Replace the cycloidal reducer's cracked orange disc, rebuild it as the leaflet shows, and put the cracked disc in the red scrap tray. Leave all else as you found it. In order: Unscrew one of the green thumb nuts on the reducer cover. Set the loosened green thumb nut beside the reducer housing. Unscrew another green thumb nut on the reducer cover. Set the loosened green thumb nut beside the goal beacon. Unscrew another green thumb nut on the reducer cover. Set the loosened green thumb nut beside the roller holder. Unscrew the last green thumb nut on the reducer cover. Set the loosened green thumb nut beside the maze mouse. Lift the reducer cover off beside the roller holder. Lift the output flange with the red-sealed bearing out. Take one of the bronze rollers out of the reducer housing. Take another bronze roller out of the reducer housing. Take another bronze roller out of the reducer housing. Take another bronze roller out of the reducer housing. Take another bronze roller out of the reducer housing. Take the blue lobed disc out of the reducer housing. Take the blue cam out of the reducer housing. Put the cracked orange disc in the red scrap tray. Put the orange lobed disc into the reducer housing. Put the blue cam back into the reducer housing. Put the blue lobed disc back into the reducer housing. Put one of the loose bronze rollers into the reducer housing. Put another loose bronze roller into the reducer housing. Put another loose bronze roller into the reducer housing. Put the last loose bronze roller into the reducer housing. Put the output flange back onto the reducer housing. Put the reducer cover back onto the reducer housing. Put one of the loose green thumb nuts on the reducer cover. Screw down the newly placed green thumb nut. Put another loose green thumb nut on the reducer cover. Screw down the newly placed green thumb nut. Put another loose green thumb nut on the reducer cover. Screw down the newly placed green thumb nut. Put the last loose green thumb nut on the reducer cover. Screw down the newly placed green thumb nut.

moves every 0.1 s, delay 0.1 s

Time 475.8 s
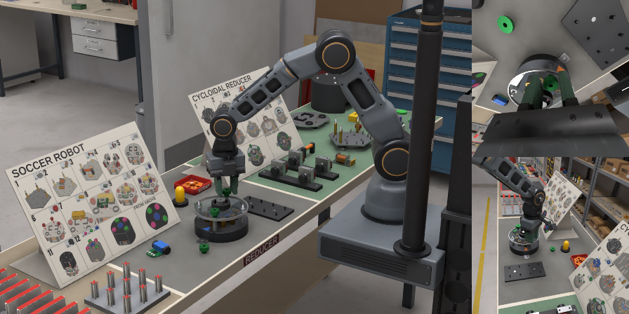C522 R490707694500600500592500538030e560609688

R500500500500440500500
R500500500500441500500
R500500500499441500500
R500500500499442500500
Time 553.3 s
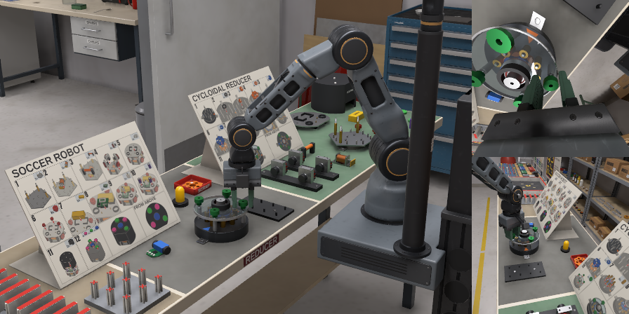C522 R501707676500600500599500512030e568605682

R500500500499441500500
R500500500500442500500
R500500500500440500500
R500500500500441500500
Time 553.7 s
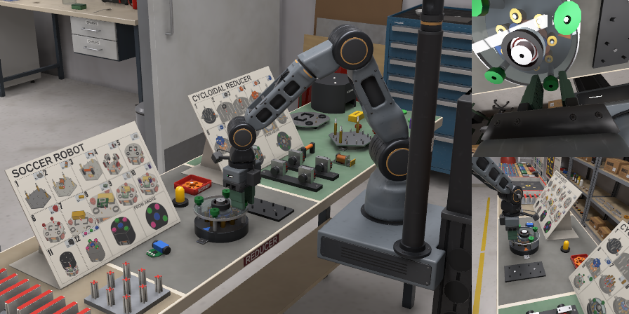C522 R501707676500600500553500585030e568605682

R500500501500441500500
R500500500500441500500
R500500500499441500500
R500500500499441500500
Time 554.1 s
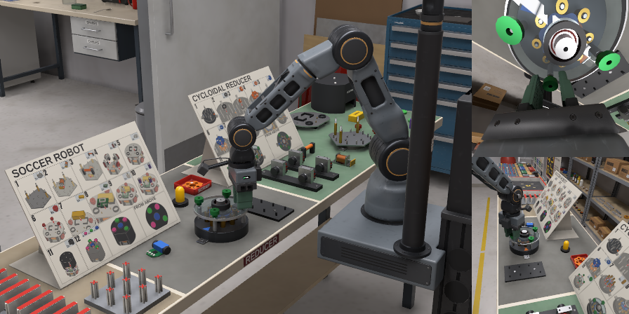C522 R501707676500600500466500594030e568605682

R500500500500442500500
R500499500500442500500
R500499500500441500500
R500500500500441500500
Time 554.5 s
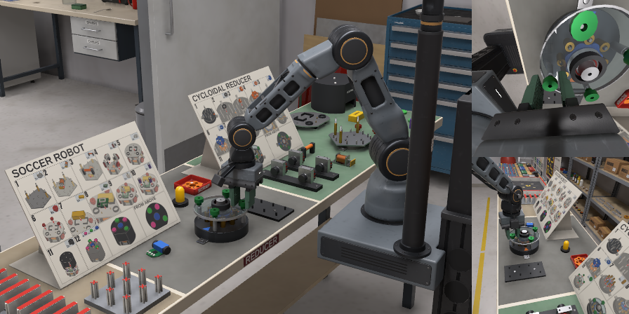C522 R501707676500600500406500533030e568605682

R500500500500441500500
R500500500500441500500
R500500500499441500500
R500500500499446500488
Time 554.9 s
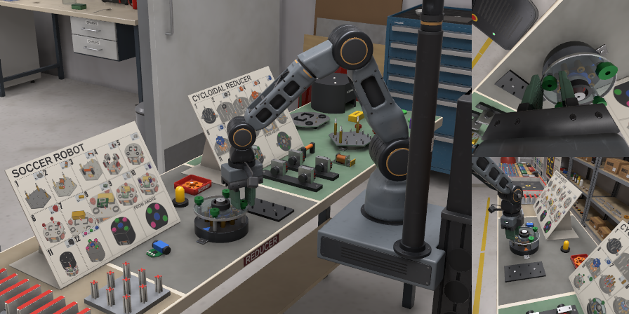C522 R501707676500600500415500447030e568605682

R500500501500465500500
hold
hold
R500500499500504500500
